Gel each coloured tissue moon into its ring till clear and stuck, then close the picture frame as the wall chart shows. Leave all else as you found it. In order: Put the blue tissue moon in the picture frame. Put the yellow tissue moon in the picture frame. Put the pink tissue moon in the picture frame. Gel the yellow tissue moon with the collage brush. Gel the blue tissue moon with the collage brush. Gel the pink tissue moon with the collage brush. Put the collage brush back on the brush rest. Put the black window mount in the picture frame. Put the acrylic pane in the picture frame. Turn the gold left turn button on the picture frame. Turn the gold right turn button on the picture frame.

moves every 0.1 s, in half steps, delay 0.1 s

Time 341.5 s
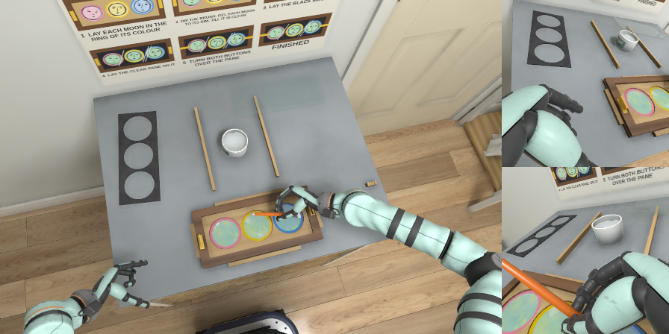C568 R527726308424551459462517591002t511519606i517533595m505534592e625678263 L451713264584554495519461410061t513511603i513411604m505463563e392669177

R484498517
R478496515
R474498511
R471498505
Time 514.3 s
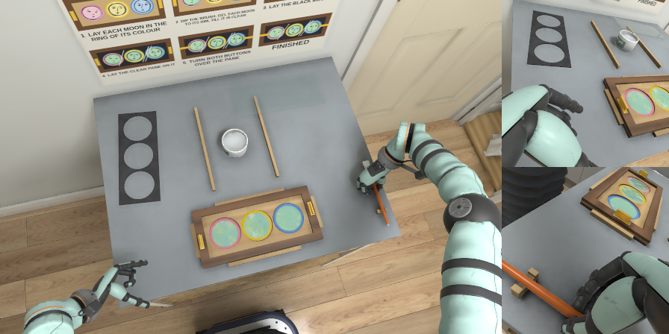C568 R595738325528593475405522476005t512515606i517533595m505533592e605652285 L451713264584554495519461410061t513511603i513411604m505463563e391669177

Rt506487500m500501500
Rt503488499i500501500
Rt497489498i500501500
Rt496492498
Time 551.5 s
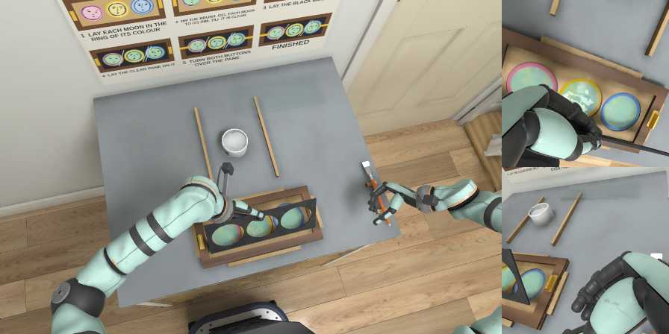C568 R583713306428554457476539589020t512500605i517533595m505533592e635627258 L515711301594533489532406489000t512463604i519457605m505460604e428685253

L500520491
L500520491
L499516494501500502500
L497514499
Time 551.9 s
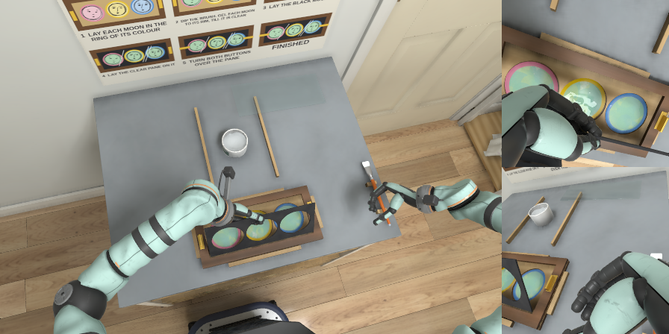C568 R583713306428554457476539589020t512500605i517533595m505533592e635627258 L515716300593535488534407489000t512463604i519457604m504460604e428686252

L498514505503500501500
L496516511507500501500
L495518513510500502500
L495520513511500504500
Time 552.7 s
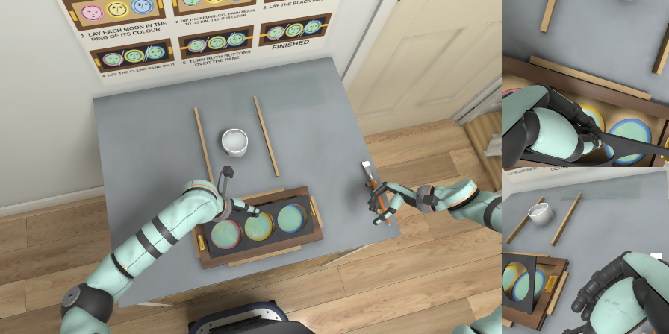C568 R583714306428554457476539589020t512500605i517533595m505533592e635627258 L514724307592539492536410476000t515464604i519456605m504462602e431690250

L497524508513498503500
L497524508511498504500t507482492i497518491
L498520505508498503500
L498510501505496502500
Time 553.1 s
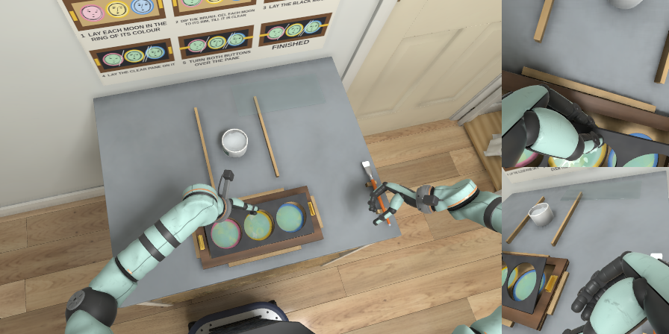C568 R583713306428554457476539589020t512500605i517533595m505533592e635627258 L513730310591541494537412469000t517464604i519455606m505463602e432692248

hold
L499500498t505481491m499502499
L499500498501498502500
hold
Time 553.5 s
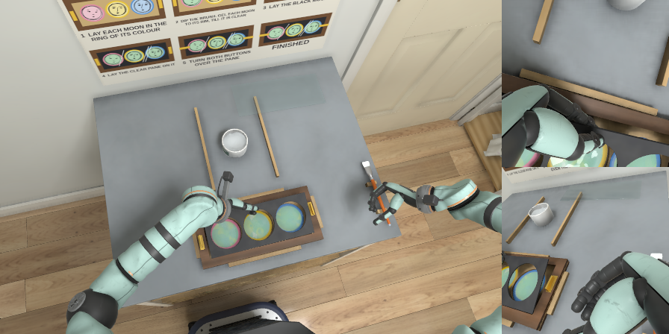C568 R583713306428554457476539589020t512500605i517533595m505533592e635627258 L513731310591541495537413469000t516465604i519455606m504463602e432693248

Lt504481491m500501500
hold
L498498496
L496498496
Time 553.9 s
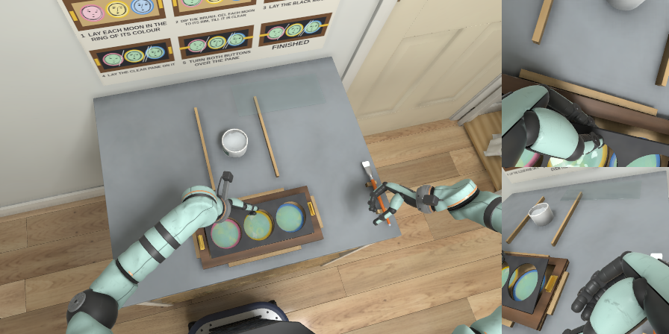C568 R583713306428554457476539589020t512500605i517533595m505533592e635627258 L513730310591540495537413469000t516465604i519455606m504462602e432693248

L494498496
L494498496
hold
L496498496t503481492m500501500
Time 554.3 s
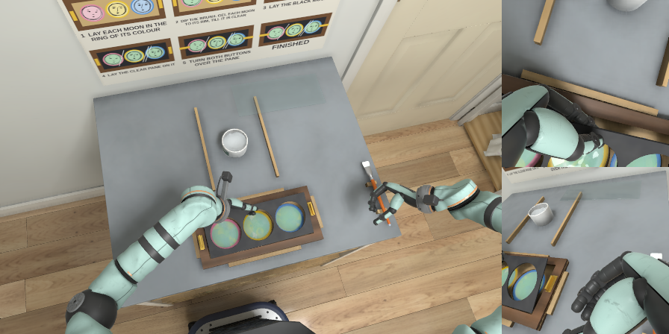C568 R583713306428554457476539589020t512500605i517533595m505533592e635627258 L512730310591540495537413469000t516465604i519455606m504462602e432693248

hold
hold
Lt500499499m499492503
Lt500508500m500495500
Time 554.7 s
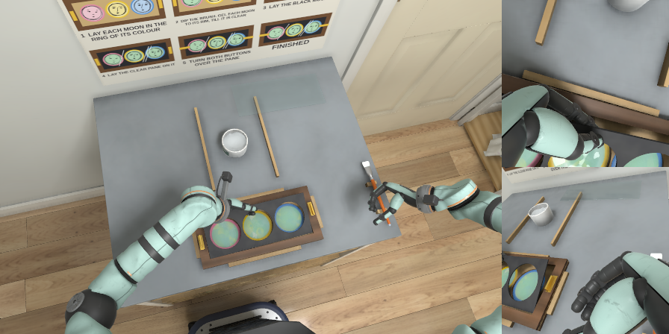C568 R583714306428554457476539589020t512500605i517533595m505533592e635627258 L512730310591541495538413469000t516464604i519454606m503462603e432693248

Lt501507500m500495500
Lt502507500m500495500
Lt502510500m500493502
Lt501512500m499492502
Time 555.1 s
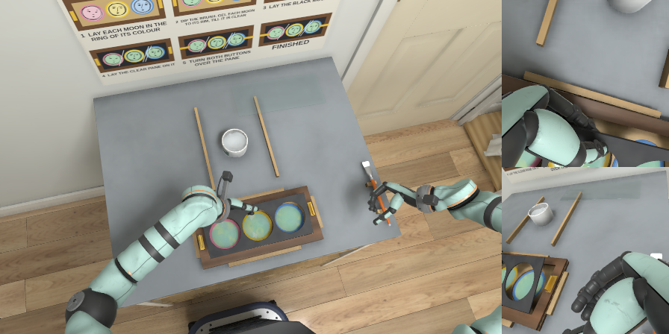C568 R583714306428554457476540589020t512500605i517533595m505533592e635627258 L512731310590543495539413469006t516477605i517463602m503453604e432692248

Lt501514500m499492502
hold
Lt501497500m499491502
Lm498491502
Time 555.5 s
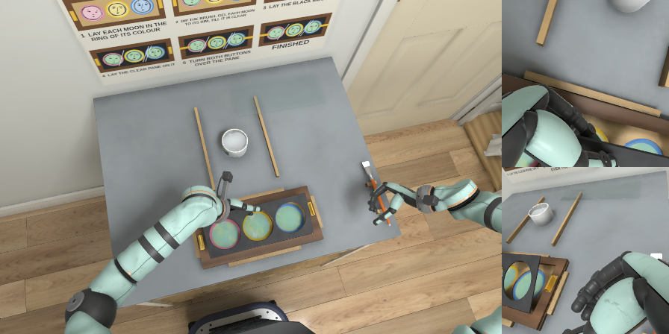C568 R583713306428554457476539589020t512500605i517533595m505533592e635627258 L512730310591542495539413469018t517488605i516470598m502445606e432692248

Lm498491502
Lt501494500m499492501
Lt501493500i500497503m503495499
Lt500492500i501490505m503495499
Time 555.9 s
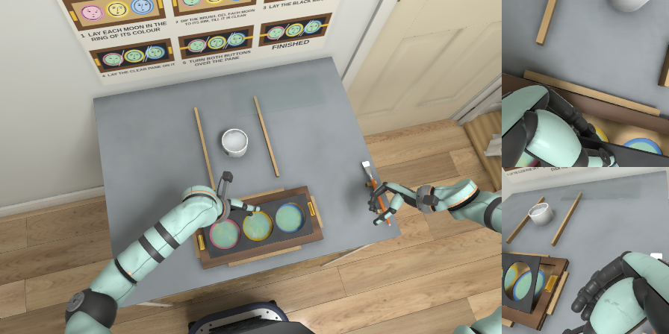C568 R583713306428554457476539589020t512500605i517533595m505533592e635627258 L512730309591542495539413469017t517483605i517468600m501440607e432692248

Li500490505m503495499
Lt499497500i501491504m503495499
Lt498500500i501492503m503495499
Lt497502500m503496498
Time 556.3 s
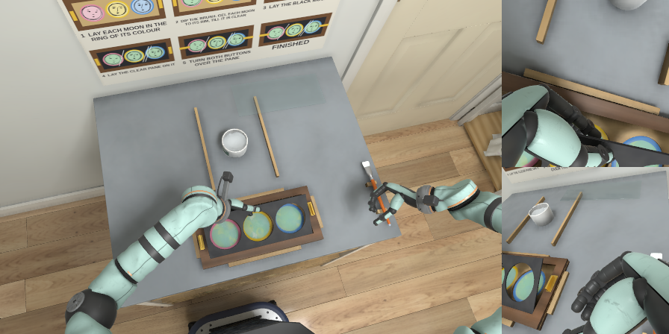C568 R583713306428554457476539589020t512500605i517533595m505533592e635627258 L512730309591542495538413470020t517482606i517457605m502441605e432692248

Lt497504500i501495501
hold
Lt500499499m501499502
Lm502500502
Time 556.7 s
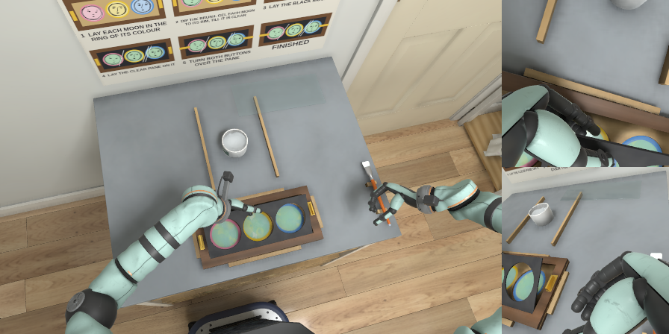C568 R583713306428554457476539589020t512500605i517533595m505533592e635627258 L512730309591542495539413470025t515485606i518452607m503443604e432692248

Lm503500502
Lm503496502
Lt500498500m503493502
L498498501504500500500m503492501
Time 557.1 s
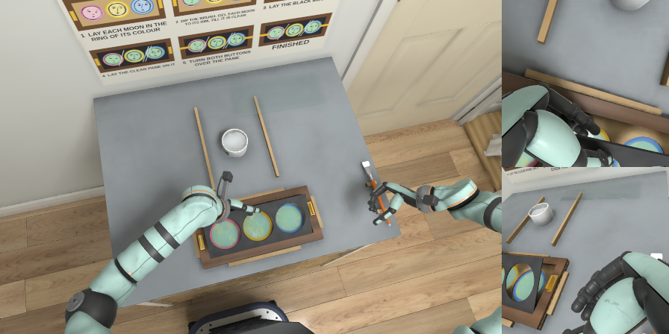C568 R583713306428554457476539589020t512500605i517533595m505533592e635627258 L512730309591542495539413470024t515483605i518451607m503442606e432692248

L499496503506506504500t501497500m503494499
L498494505507514510500t501496500
L497494508510522515500m503495499
L496494511513526518500
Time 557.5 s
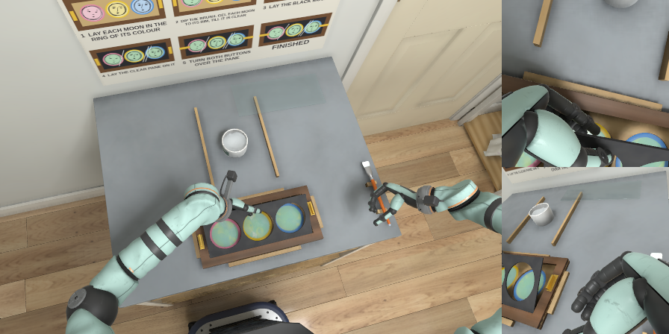C568 R583713306428554457476539589020t512500605i517533595m505533592e635627258 L513730309588547489541416465022t516481605i518451607m503442605e433691250

L496498511513530518500t500501500m501496500
L498498505512530516500t499502500
L498498501507518510500t499503500
hold
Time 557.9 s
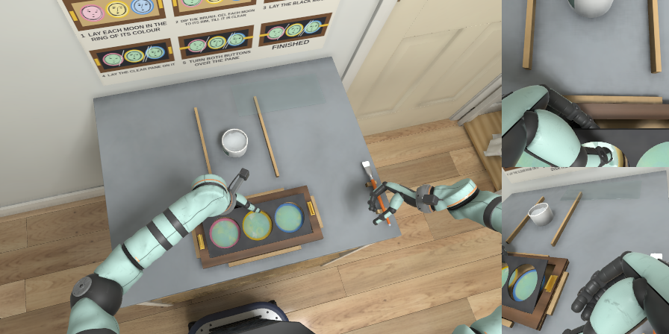C568 R583714306428554457476539589020t512500605i517533595m505533592e635627258 L512730310577559476543425450022t515481605i518451607m505443604e436686255

hold
hold
hold
hold
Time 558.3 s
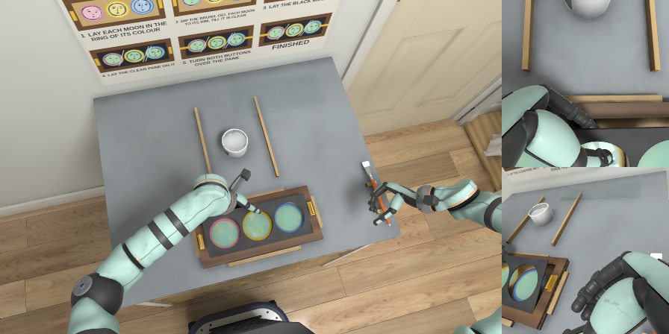C568 R583713306428554457476539589020t512500605i517533595m505533592e635627258 L512730310577560476543425450023t515482605i518451607m505442604e436686255

hold
hold
hold
L499496498503508505500
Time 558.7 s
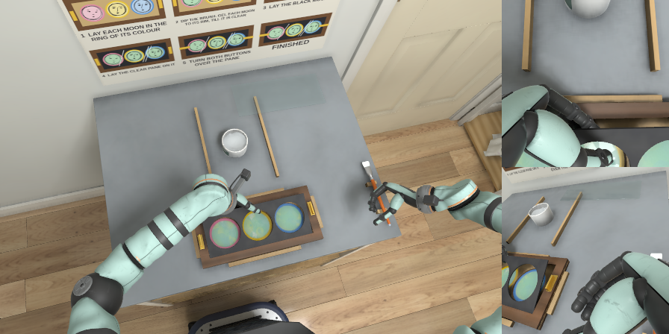C568 R583713306428554457476539589020t512500605i517533595m505533592e635627258 L512730310577560476543425450023t515482605i518451607m505442604e436686255

L500496500507516510500
L499496503508522512500
L501496502509526513500
L503496501510526515500m501497500
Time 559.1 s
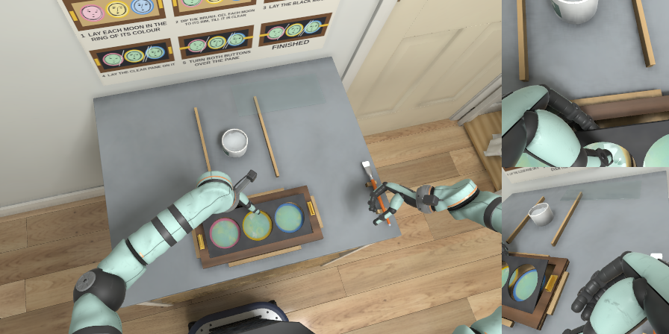C568 R583713306428554457476539589020t512500605i517533595m505533592e635627258 L512730311568566469541431441024t515482605i518451607m505440605e437684257

L500496500510526515500
L500494500510528515500
L502496499510526515500
L502496499510526515500
